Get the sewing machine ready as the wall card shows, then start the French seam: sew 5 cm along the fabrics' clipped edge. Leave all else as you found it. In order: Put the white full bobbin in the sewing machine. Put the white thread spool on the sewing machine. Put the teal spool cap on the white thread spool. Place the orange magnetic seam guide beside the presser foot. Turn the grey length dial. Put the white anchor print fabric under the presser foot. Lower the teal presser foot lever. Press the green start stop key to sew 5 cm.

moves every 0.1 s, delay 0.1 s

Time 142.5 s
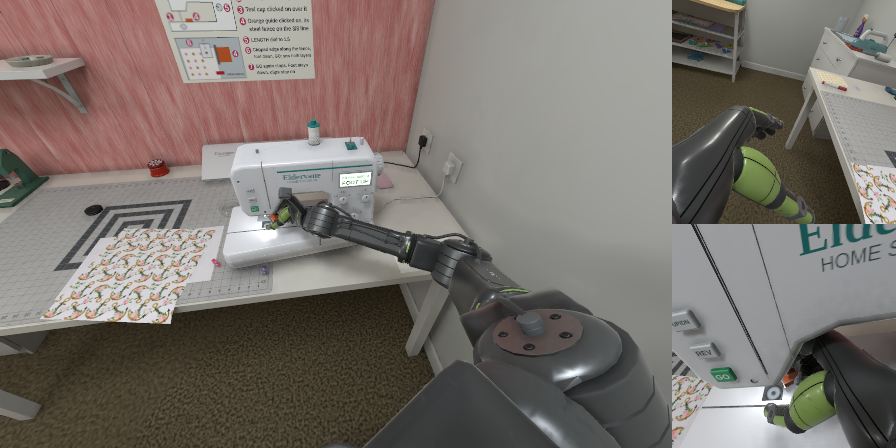C542 R454622392422562511508491599026t515517624i517573625m507544574r490540566l479539560e559597330 L357607273466562571590500543096t515512623i521394624m504394625r487393622l472396602e429630203 E465542

Ri497510500
Ri497511500
hold
Ri497511500
R503502502i497511500
R503501501i496512500
R503498500
R505494499
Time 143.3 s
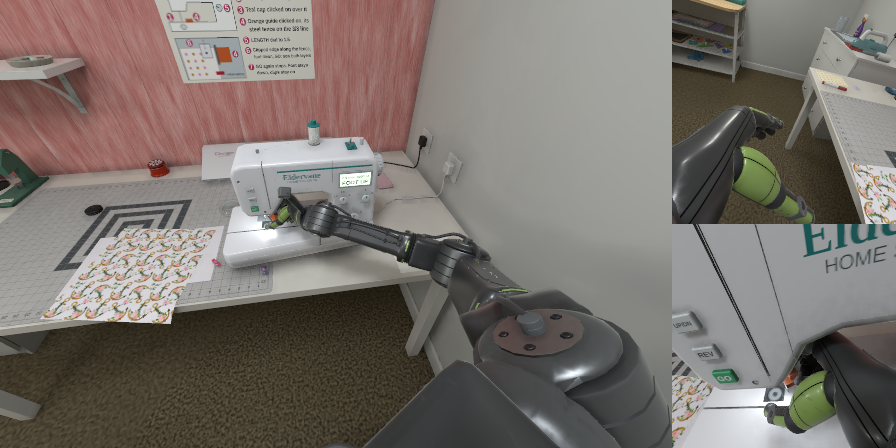C541 R454621392422562511507491599027t515517624i515576625m507544574r490540566l479539560e559596330 L357607273466562571590500543096t515512623i521394624m504394625r487393622l472396602e429630203 E465542

R512492496
R523493491i502495500e525491497
R529496490i503491500e531489495
R525498492
R516499495i501495500
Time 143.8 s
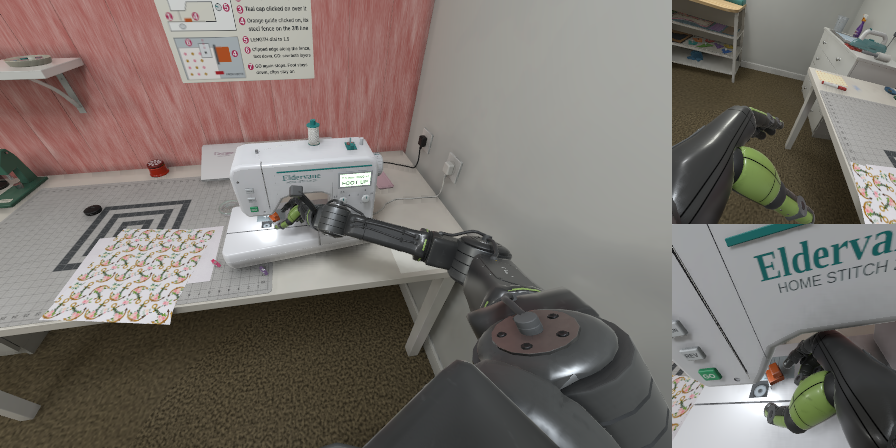C542 R462619389423563512508492599030t515517624i514581626m507544574r490540566l479539560e568593329 L357607273466562571590500543096t515512623i521394624m504394625r487393622l472396602e429630203 E465542

hold
hold
hold
hold
R498501503
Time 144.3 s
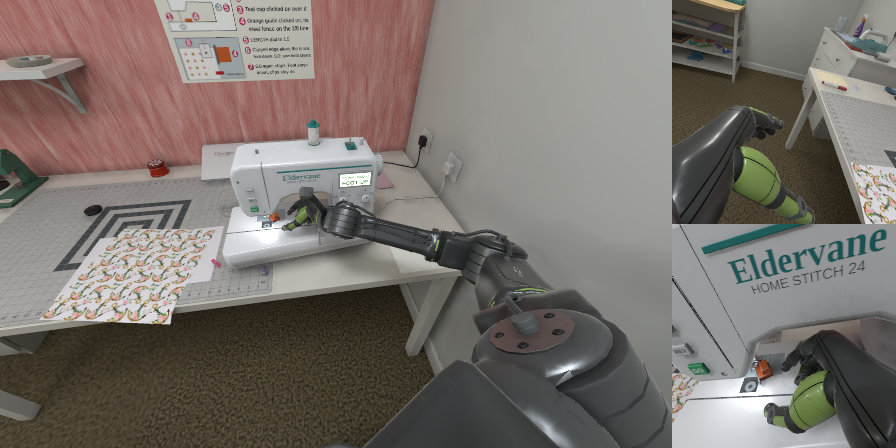C542 R466619388423563511508492599028t515517624i515576626m507544574r490540566l479539560e572592328 L356607273466562571590500543096t515512623i521394624m504394625r487393622l472396602e429630203 E465542

R494504509
R488506514
R484507516501500501500
R484505514
R485503510
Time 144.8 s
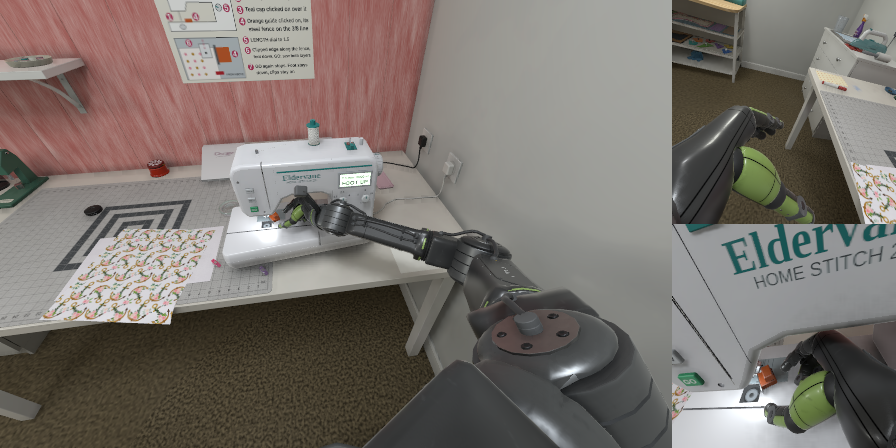C542 R461622394422562511508492599028t515517624i515576626m507544574r490540566l479539560e565594329 L356607273466562571590500543096t515512623i521394624m504394625r487393622l472396602e429630203 E465542

R487501505
R489501502
R491499500
R492499498
R494500497
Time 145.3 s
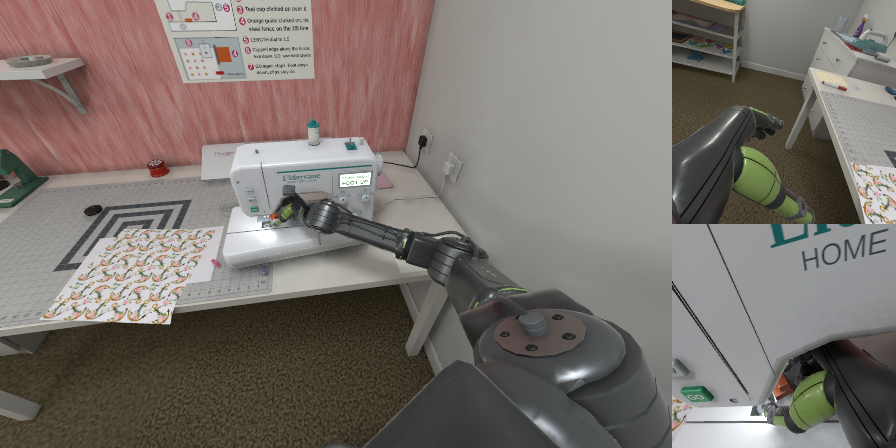C542 R455624397422562511508491599028t515517624i515577626m507544574r490540566l479539560e557596331 L357607273466562571590500543096t515512623i521394624m504394625r487393622l472396602e429630203 E465542

R495499497
R498499496
R501498496
R503499496
R504499497
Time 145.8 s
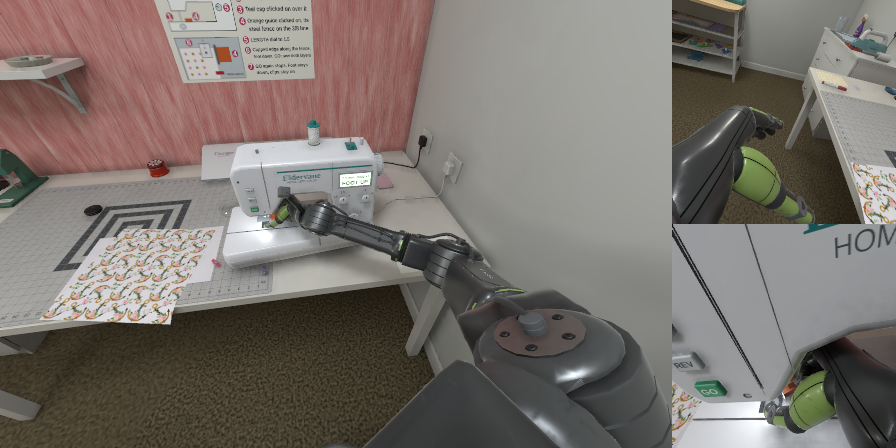C542 R453624396422562512508491599029t515517624i515578626m507544574r490540566l479539560e556597330 L357607273466562571590500543096t515512623i521394624m504394625r487393622l472396602e429630203 E465542

R505499497i500497499
R506499497
R508498500i499495499e507495502
R511497502i499494499
R515496501
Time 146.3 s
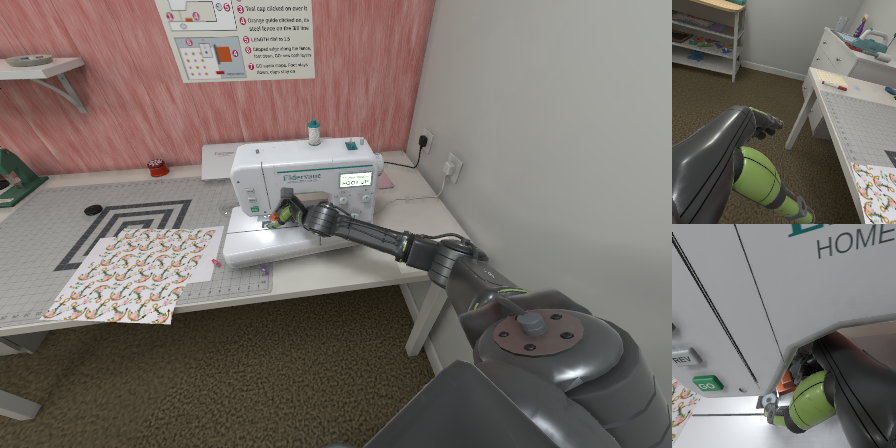C542 R455624395422562511508491599029t515517624i515578625m507544574r490540566l479539560e558596330 L357607273466562571590500543096t515512623i521394624m504394625r487393622l472396602e429630203 E465542

R518495496
R519492488i500501501
R518491482i500502501
R514491482
R509492485
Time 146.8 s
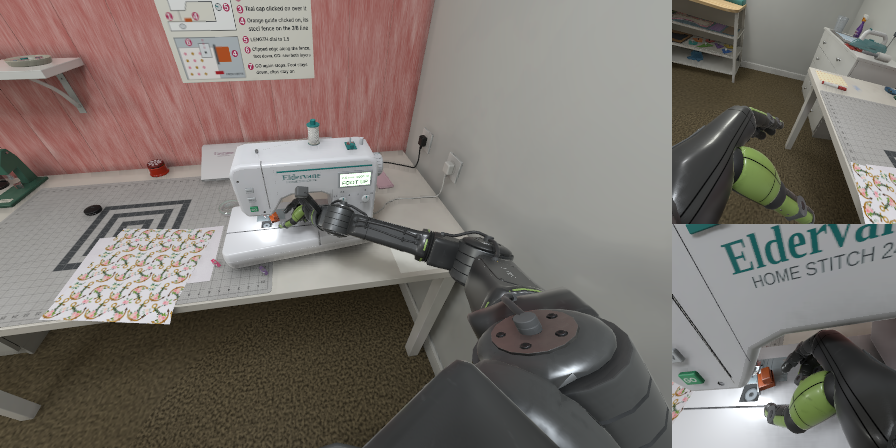C542 R464621392422562512508491599027t515517624i515575625m507544574r490540566l479539560e568594328 L357607273466562571590500543096t515512623i521394624m504394625r487393622l472396602e429630203 E465542

R505496491
hold
hold
hold
R496501505
R491504512
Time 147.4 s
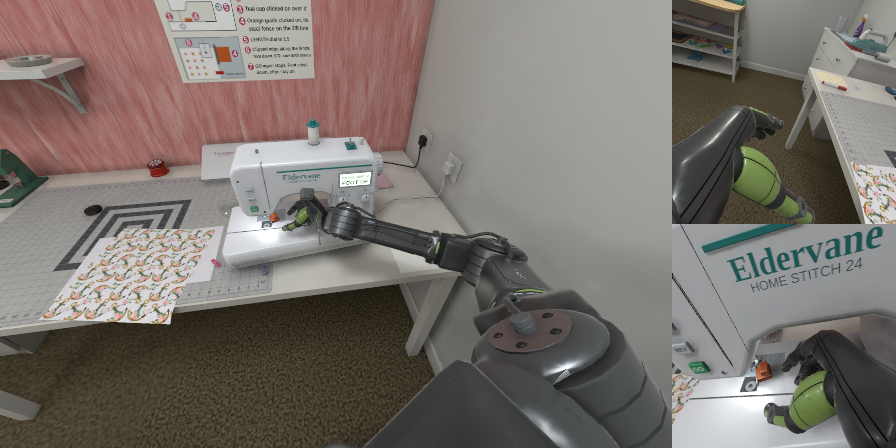C542 R466619388422562512508491599027t515517624i515576625m507544574r490540566l479539560e572593327 L356607273466562571590500543096t515512623i521394624m504394625r487393622l472396602e429630203 E465542

R486507516
R482507517e477501508
R481505512e477501507
R483502507
R487501501
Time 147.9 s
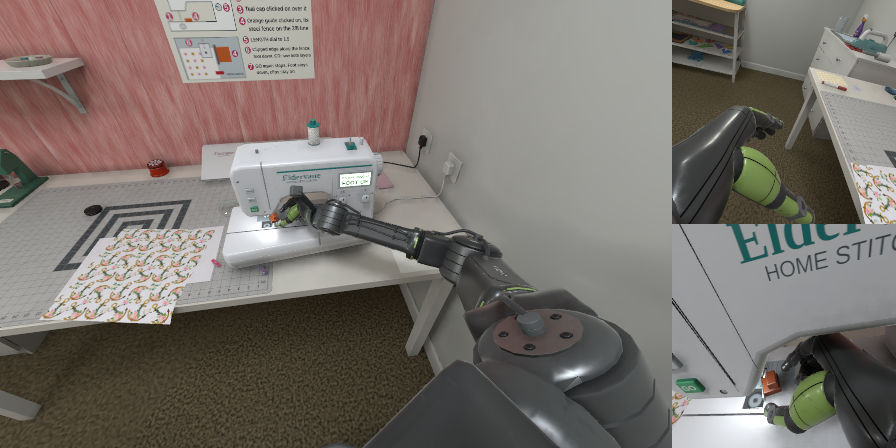C542 R458623396422562511508491599028t515517624i515576625m507544574r490540566l479539560e562595330 L356607273466562571590500543096t515512623i521394624m504394625r487393622l472396602e429630203 E465542

R490500498
R493500498
R495499498
R499498498
R501498497
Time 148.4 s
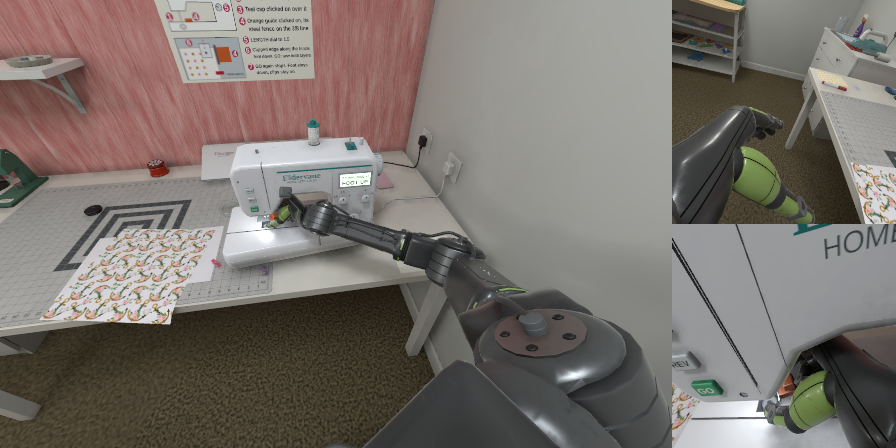C542 R453624396422562512508491599028t515517624i515576626m507544574r490540566l479539560e556596331 L357607273466562571590500543096t515512623i521394624m504394625r487393622l472396602e429630203 E465542

R502499497
R503499496
R503499495
R503499496
R504498496
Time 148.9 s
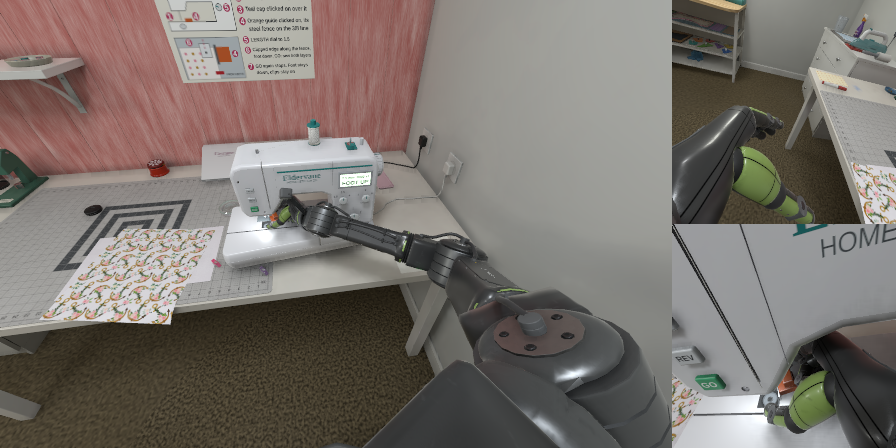C542 R454624395422562512508491599029t515517624i515579626m507544574r490540566l479539560e557597330 L357607273466562571590500543096t515512623i521394624m504394625r487393622l472396602e429630203 E465542

Ri500495499
hold
Ri501495499
R502499500i501494499
R504498502i500494499
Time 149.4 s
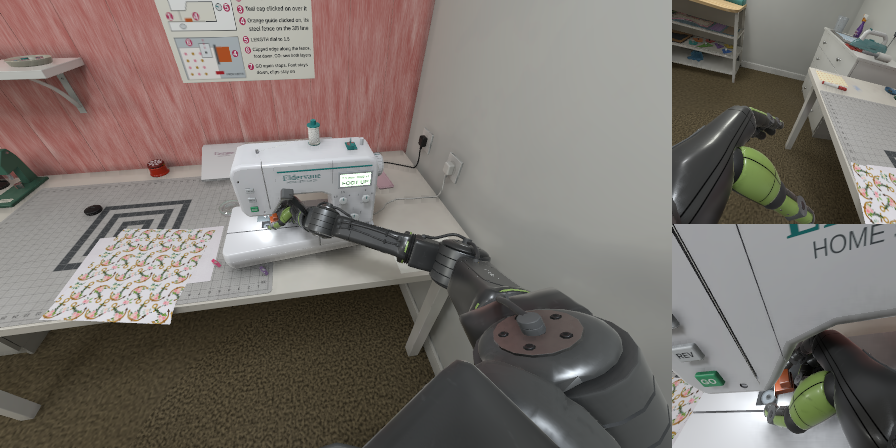C542 R455624394422562512508491599029t515517624i515579625m507544574r490540566l479539560e558597330 L357607273466562571590500543096t515512623i521394624m504394625r487393622l472396602e429630203 E465542

R510497503
R517496500i500495500
R522493491i500497500
R522490484i500502501
R517490482i500503501
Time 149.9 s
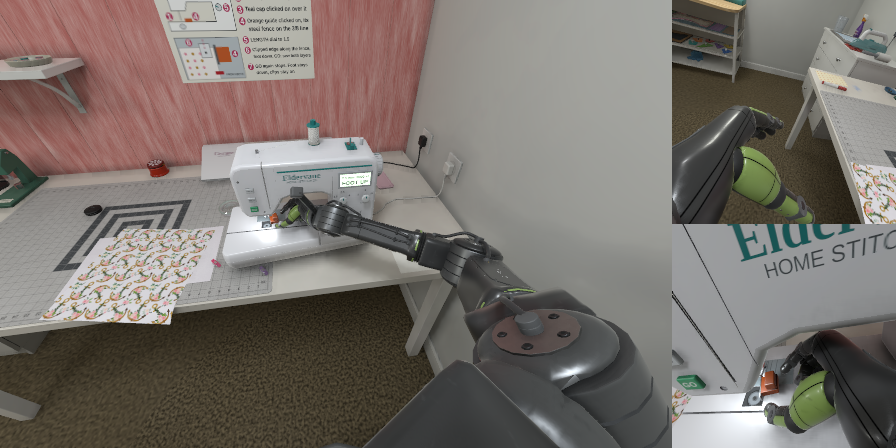C542 R461623394422562512508491599026t515517624i515573625m507544574r490540566l479539560e565595329 L357607273466562571590500543096t515512623i521394624m504394625r487393622l472396602e429630203 E465542

R511492485
R505494491
Ri500501500e503495502
hold
hold
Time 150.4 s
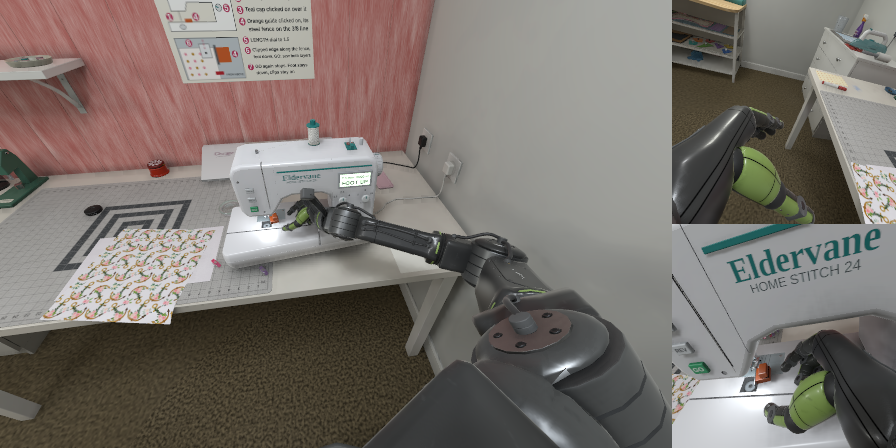C542 R466619388422562512508491599027t515517624i515576626m507544574r490540566l479539560e572593327 L356607273466562571590500543096t515512623i521394624m504394625r487393622l472396602e429630203 E465542

hold
Rt515506501i500510500m499500506r500500501
Rt541527493i503535494m498510532r499500517l500499504
Rt552549477i506551484m497553551r496526548l496507528
Rt538565460i508548479m498598529r491578547l488541544
Rt501566453i509532480m500599496r493597518l477575526
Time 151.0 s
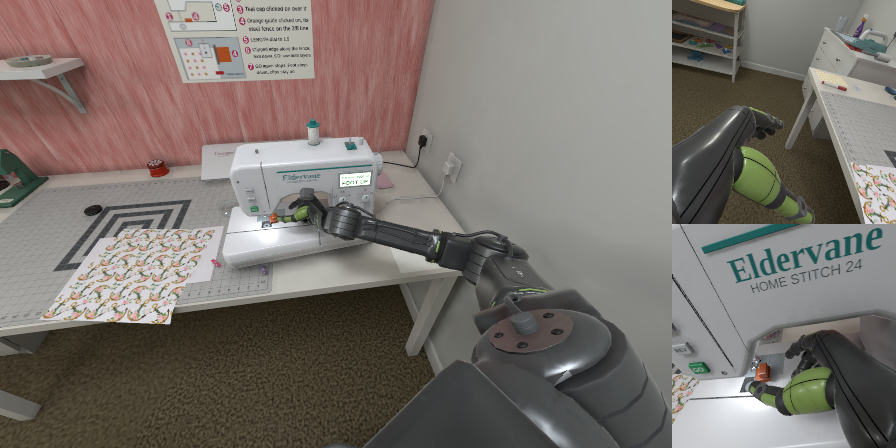C542 R467619388422562512508491599027t552538620i518608621m505554607r489541586l481538568e572592328 L356607273466562571590500543096t515512623i521394624m504394625r487393622l472396602e429630203 E465542

Rt492559457i506516486m501562476r496581484l481574500
Rt492537469i503505495m501512492r499530485l489543490
Rt495512490i501497503m500491507r500506495l499512492
Rt487502504i502491509m500444521r501472516l502495504
R504498506t478495511i502479516m501404494r505423509l509458512
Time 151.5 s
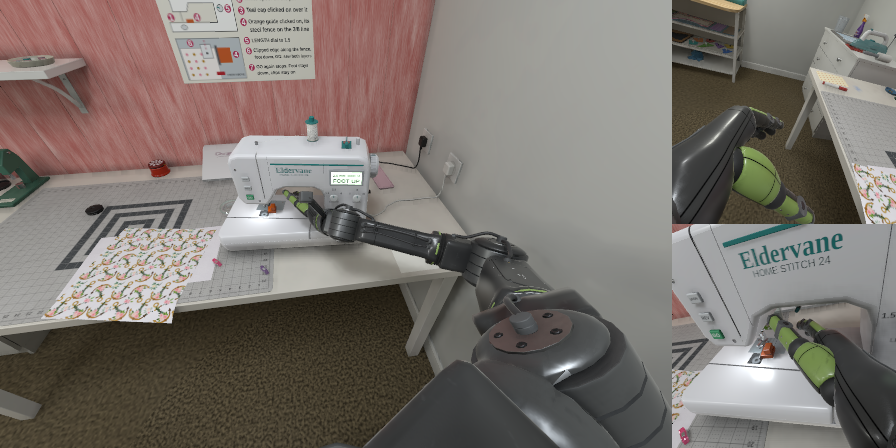C541 R466619387423562512506489599035t570592581i526639602m504645610r482638604l459615593e572593328 L357607274466562571590500543096t515512623i521394624m504394625r487393622l472396602e429630204 E465542

Rt467490512i502476516m501406454r508402470l517426490
Rt467492506i501481511m500446439r506428444l516431461
Ri501490505r503474447l516465453
Rt492498499i500495502
Rt498498500m500500495
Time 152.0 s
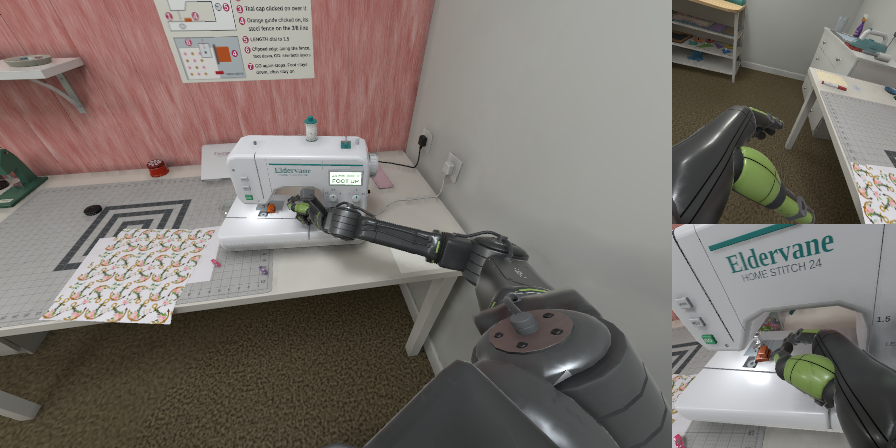C542 R467619388422562512508491599000t535580594i529612621m505540568r490536567l478537566e572592327 L356607273466562571590500543096t515512623i521394624m504394625r487393622l472396602e429630203 E465542

R500498498499500500500m500500498r500500498l500500497
R499500495498500499500r500500498
R499502490497501497500l500500498
R498504484496501495500
R496505479494501494500l500500498
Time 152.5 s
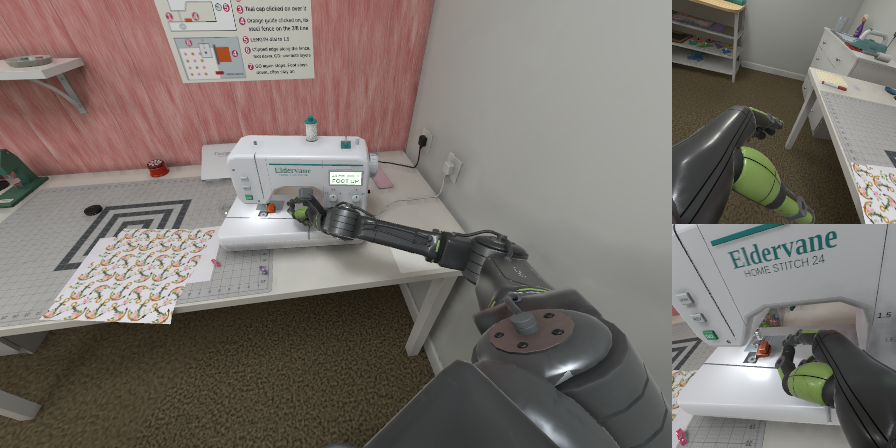C542 R466620386424564510508494599000t533579594i529610621m505540564r490538559l478537556e572592328 L356607273466562571590500543096t515512623i521394624m504394625r487393622l472396602e429630203 E465542

R493506479493501493500l500501499
R490506481493501492500l500501499
R485505485493501492500
R482503490493501493500
R483503494495501494500
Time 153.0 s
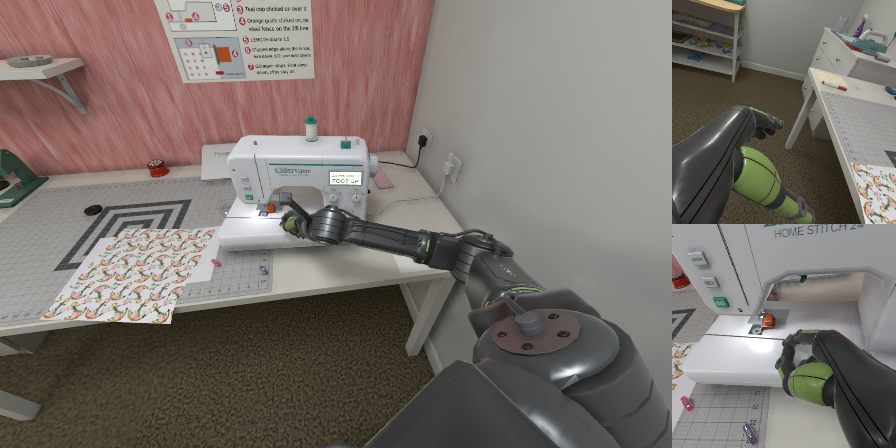C542 R462624376433574503511505599000t533578594i529610621m505540564r490538559l478538555e565593330 L356607273466562571590500543096t515512623i521394624m504394625r487393622l472396602e429630203 E465542

R487502496497501496500
R491501498
R495500500
hold
R500499499500500500500
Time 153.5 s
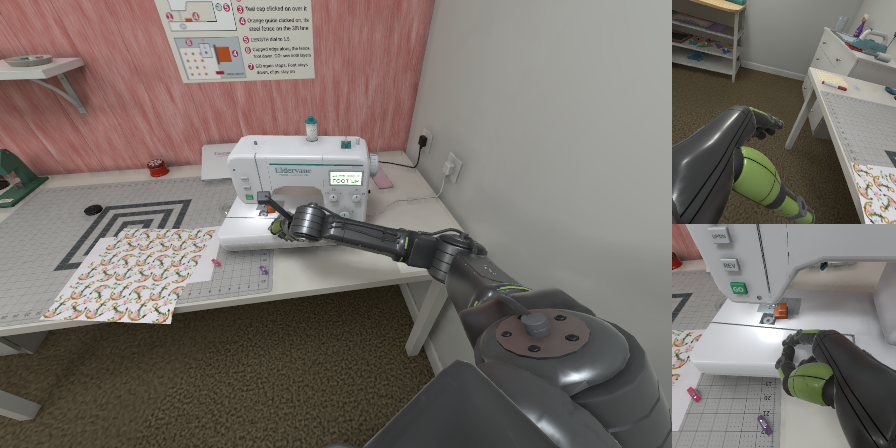C542 R456626375438578500512510599000t533578594i529610621m505540564r490538559l478538555e557595332 L357607273466562571590500543096t515512623i521394624m504394625r487393622l472396602e429630203 E465542

hold
hold
R498498502500502500500
R494498505500505500500
R490497508500509500500
R486497511500511500500e475501503
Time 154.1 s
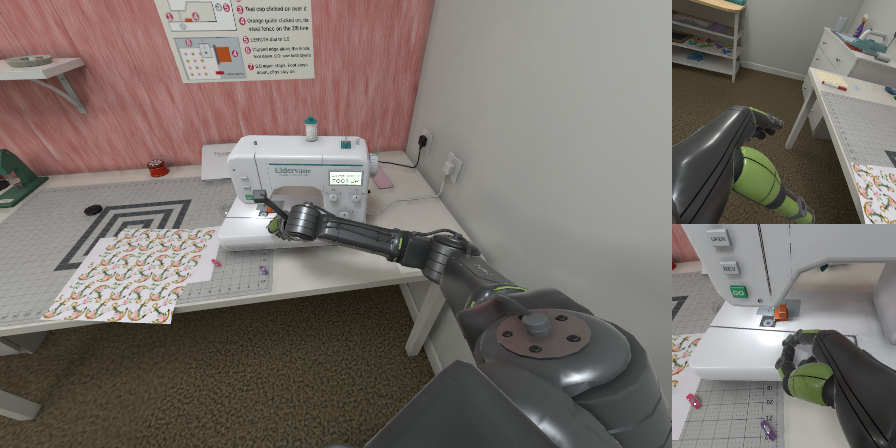C542 R454626376438578503517510598000t533578594i529610621m505540564r490538559l478538555e554595332 L356607273466562571590500543096t515512623i521394624m504394625r487393622l472396602e429630203 E465542

R487497513500509500500
R490498513500506500500
R494499513500504500500
R497500511
R498500508
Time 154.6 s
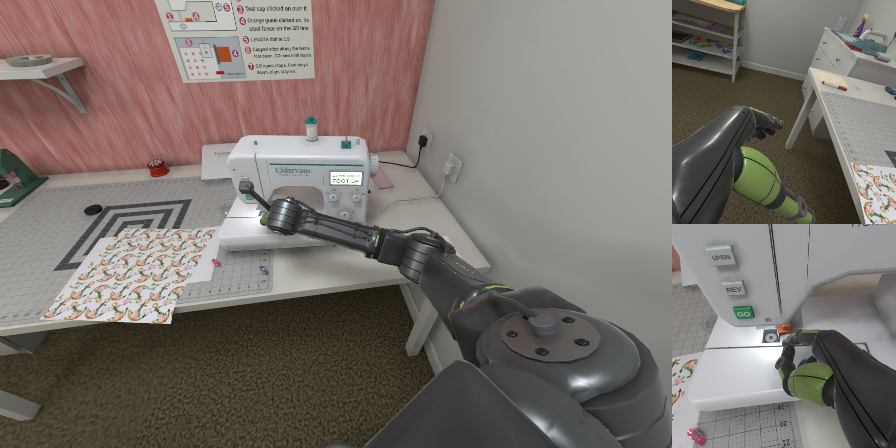C542 R448625384439578510530511595000t533578594i529610621m505540564r490538559l478538555e543595333 L357607273466562571590500543096t515512623i521394624m504394625r487393622l472396602e429630203 E465542

R499500505
R500499502
R500499500
hold
hold
R501499501
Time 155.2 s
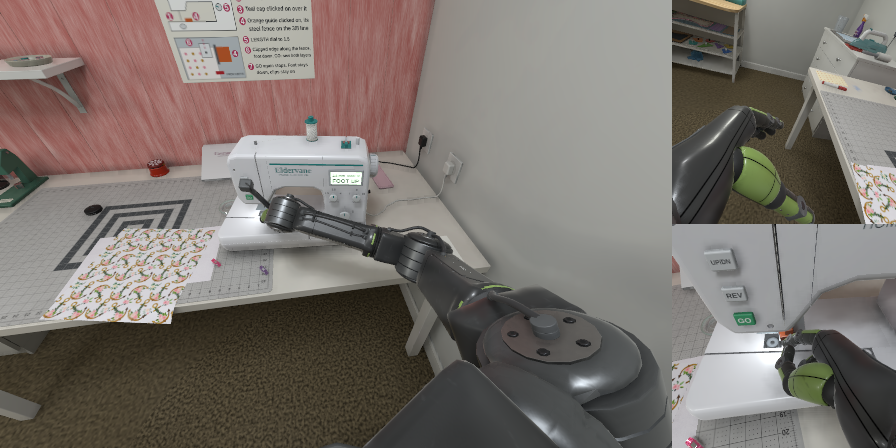C542 R447626386439578511530511595000t533578594i529610621m505540564r490538559l478538555e542595333 L357607273466562571590500543096t515512623i521394624m504394625r487393622l472396602e429630203 E465542

R500499504501500500500
R500498506
R500499507
R500499507
R499500507i501503499
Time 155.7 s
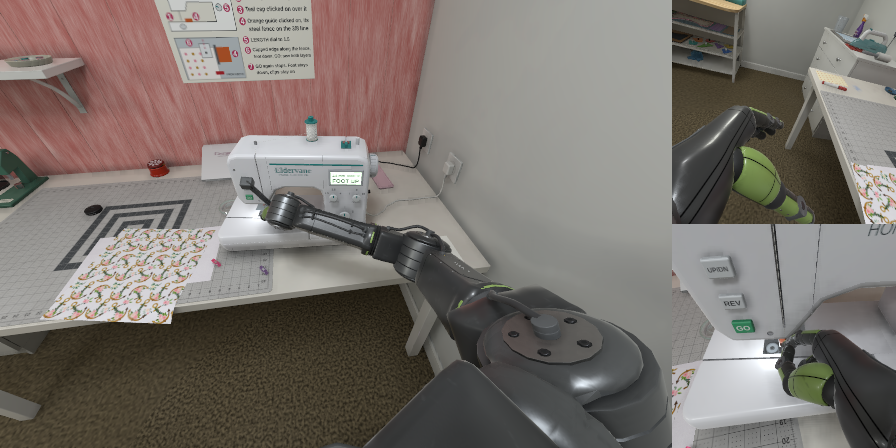C542 R447626389439578511530510595000t533578594i527607623m505540564r490538559l478538555e541595334 L357607273466562571590500543096t515512623i521394624m504394625r487393622l472396602e429630203 E465542

R499500508
R500501508i502506498
R501501508
R501501508
R500502508i503509497
